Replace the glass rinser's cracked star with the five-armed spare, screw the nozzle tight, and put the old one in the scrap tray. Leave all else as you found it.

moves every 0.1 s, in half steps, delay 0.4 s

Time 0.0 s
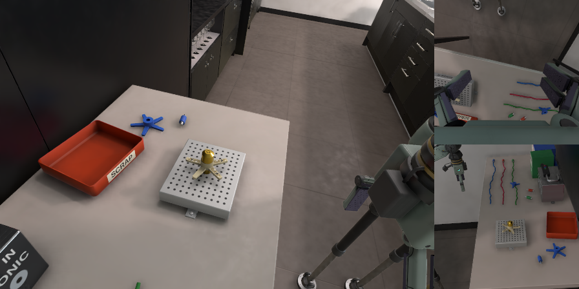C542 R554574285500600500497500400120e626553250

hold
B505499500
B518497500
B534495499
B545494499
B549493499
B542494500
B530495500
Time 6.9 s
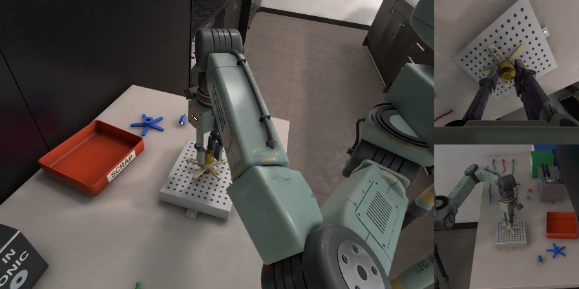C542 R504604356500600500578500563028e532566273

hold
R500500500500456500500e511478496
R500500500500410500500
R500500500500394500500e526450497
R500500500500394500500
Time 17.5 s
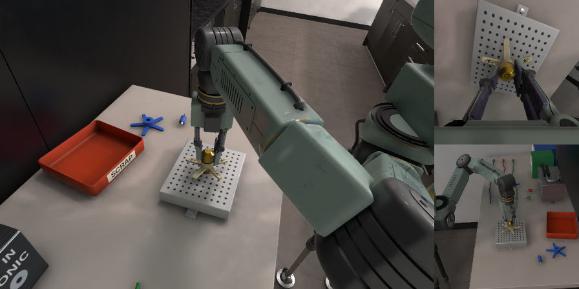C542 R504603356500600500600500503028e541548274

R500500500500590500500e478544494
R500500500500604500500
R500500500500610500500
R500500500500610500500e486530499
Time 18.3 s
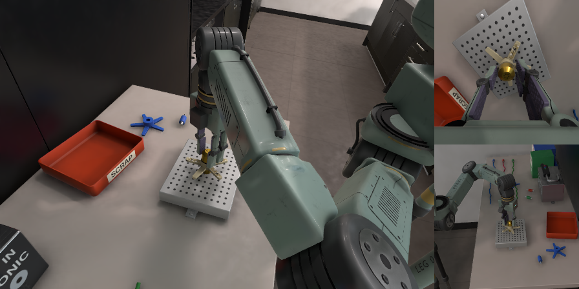C542 R504603356500600500555500417035e534561273

R500500500500610500500e498502501
R500500500500608500500e500500500
R500500500500610500500e502496499
R500500500500608500500e500500500
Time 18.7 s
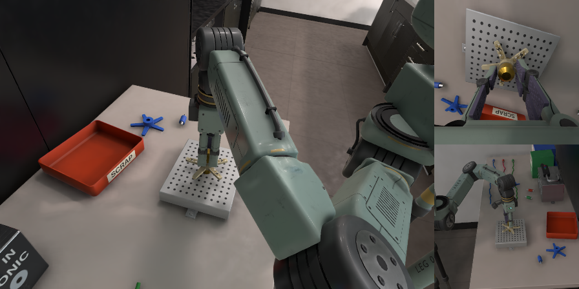C542 R504603356500600500477500403035e534561273

R500500500500610500500e503492501
R500500500501608502500e499506498
R500500500501608502500e500502500
R500500500500608500500e498502501
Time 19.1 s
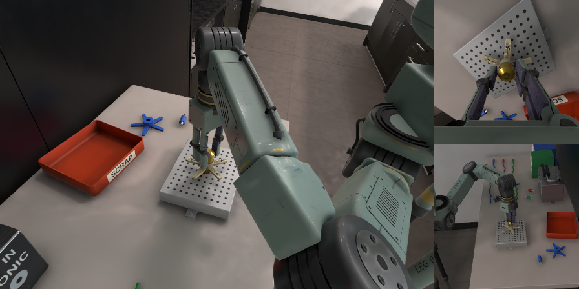C542 R504603356500600500413500451035e534561273

R500500500500606500500e500500500
R500500500500608500500e503494501
R500500500498608501500e498500501
R500500500501608502500e498504501
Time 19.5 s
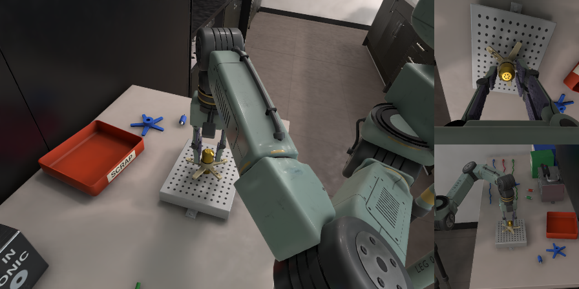C542 R504603356500600500404500529035e534561273

R500500500500608500500e497506499
R499500498500608500500e503494501
R500500500500608500500e502496499
R500500500500608500500e502496499
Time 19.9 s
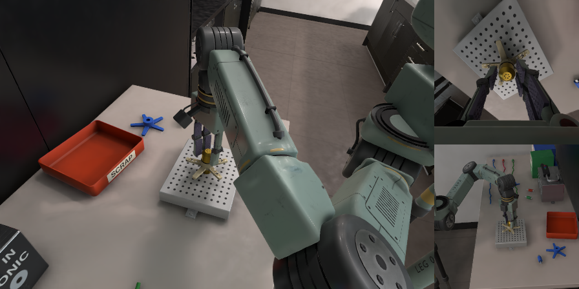C542 R504603356500600500455500589035e534562273

R500500500500608500500e493516499
R500500500500608500500e483536503
R500500500500602500500
R500500500500562500500
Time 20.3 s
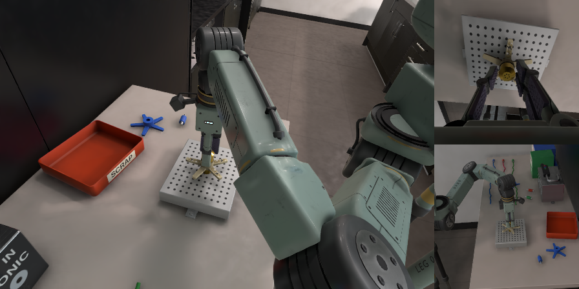C542 R504603356500600500534500594035e534561273

R500500500500522500500
R500500500
hold
R500500500500498500465
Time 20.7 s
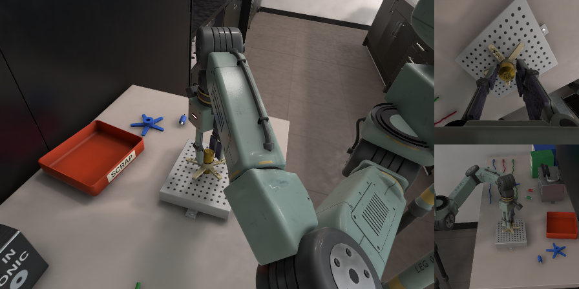C542 R504603356500600500585500552035e530569274

R500500500500492500500e505490497
R500500500500478500500e508482498
R500500500500442500500
R500500500500410500500e520460495
R500500500500394500500
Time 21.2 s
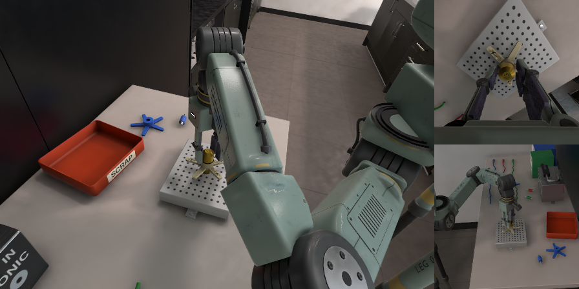C542 R504603356500600500586500552033e530568274

R500500500500394500500e527448499
R500500500500392500500
R500500500500390500500
R500500500500394500500e512476500
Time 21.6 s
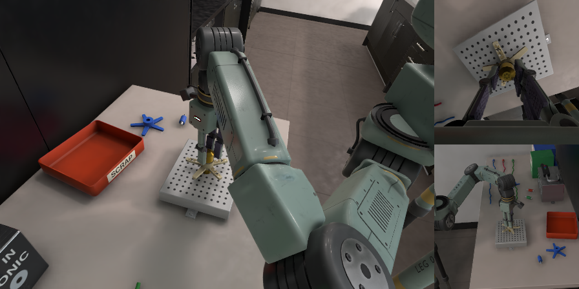C542 R504603356500600500550500586028e534561273

R498500501500392500500e503492501
R498500501500390500500e502496499
R498500501500390500500e499504498
R499500498500392500500e495512498
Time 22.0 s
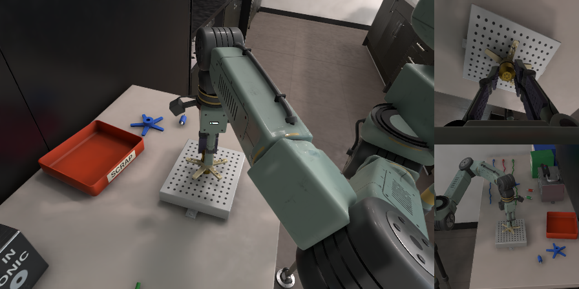C542 R504603356500600500472500596028e539552273

R499500498500392500500e499504498
R499500498500392500500e497504499
R499500498500388500500e502498499
R499500498500390500500e502500499
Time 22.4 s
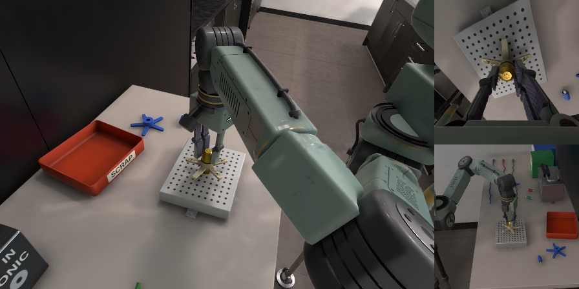C542 R504603356500600500411500546028e538553273

R499500498500390500500e500502500
R499500498500392500500e502498499
R499500498500394500500e499502498
R499500498500392500500e502500499
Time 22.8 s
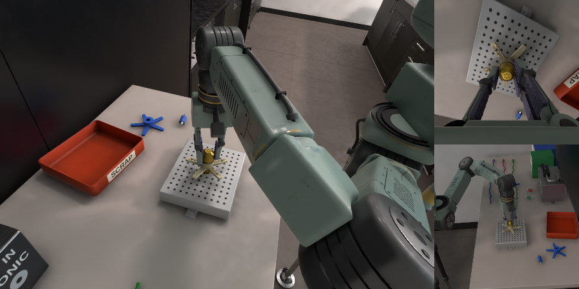C542 R504603356500600500406500467028e538552273

R499500498500390500500e502500499
R501500497500392500500e501504497
R501500497500392500500e503496498
R502500499502390499500e501504497
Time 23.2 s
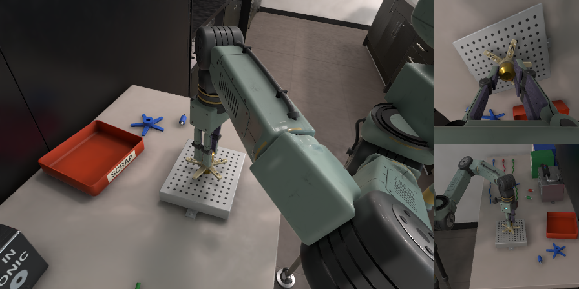C542 R504603356500600500459500409028e538552273

R502500499502392499500e502500499
R502500499500392500500e502500499
R502500499500390500500e507490501
R502500499500390500500e506492499
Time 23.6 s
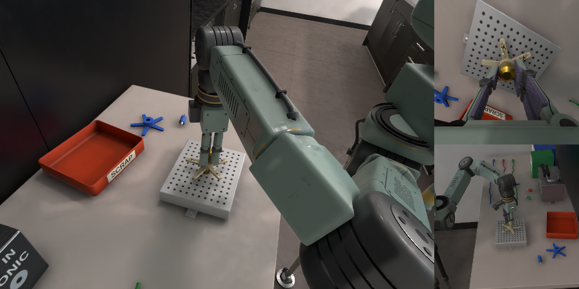C542 R504603356500600500538500407028e538552273

R502500499500398500500
R500500500502436499500
R500500500500478500500
hold
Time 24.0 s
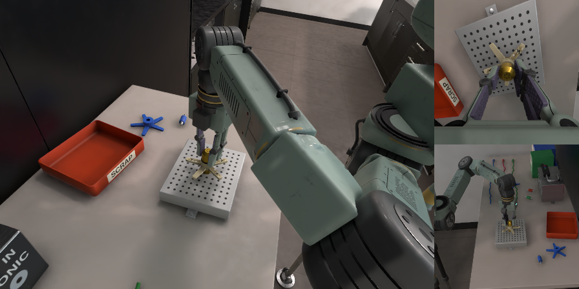C542 R504603356500600500593500464028e539551273

hold
R500500500500508500510
R500500500500524500507
R500500500500558500500
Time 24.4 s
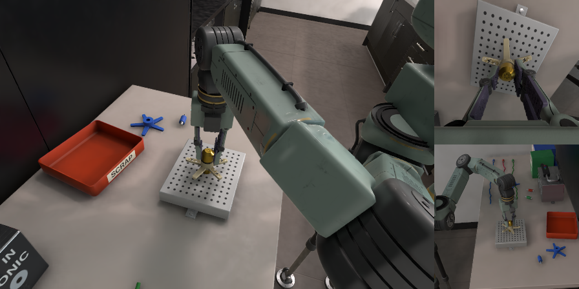C542 R504603356500600500600500502028e541548274

R500500500500590500500
R500500500500606500500
R500500500500606500500e475548500
R500500500500606500500e490516503
